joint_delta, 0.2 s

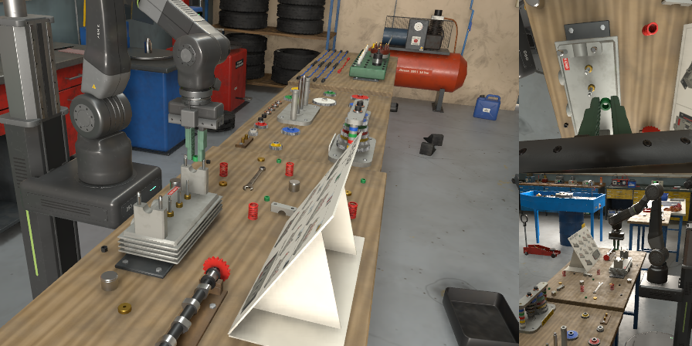R joints 11 15 105 0 60 78, 391 -134 1009, 0 0 -100, 100 1 0, 14. Torso joints 445. Base. Camera 797 -1052 1400, -25 88 -40, 96 29 5

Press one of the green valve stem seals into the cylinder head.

R585524499495478418486 B500500500
